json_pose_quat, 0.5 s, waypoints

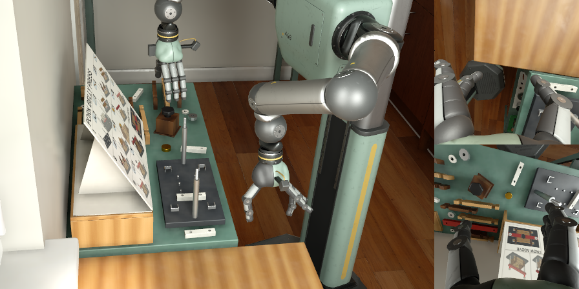R 442 -196 227, 0 0 -100, 0 100 0, 126, tips 0 -75 145, 23 74 147, 0 74 147, -23 74 147. L 349 293 88, 0 21 -98, 98 -19 -4, 88, tips 0 54 145, 23 -97 134, 0 -52 147, -23 -102 129. Base. Camera 1033 1303 1078, -38 -74 -55, -90 42 6
{"right": {"position": [0.442, -0.196, 0.227], "rotation": [0.001, 0.000, -1.000, 0.001], "gripper": 0.126, "thumb": [0.000, -0.075, 0.145], "index": [0.023, 0.074, 0.147], "middle": [0.000, 0.074, 0.147], "ring": [-0.023, 0.074, 0.147]}, "left": {"position": [0.349, 0.293, 0.088], "rotation": [0.079, -0.767, -0.633, -0.068], "gripper": 0.088, "thumb": [0.000, 0.054, 0.145], "index": [0.023, -0.097, 0.134], "middle": [0.000, -0.052, 0.147], "ring": [-0.023, -0.102, 0.129]}, "base": [0.000, 0.000, 0.000]}

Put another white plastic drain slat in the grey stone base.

{"right": {"position": [0.443, -0.198, 0.227]}, "left": {"position": [0.350, 0.291, 0.102], "index": [0.023, -0.101, 0.131], "ring": [-0.023, -0.102, 0.130]}}
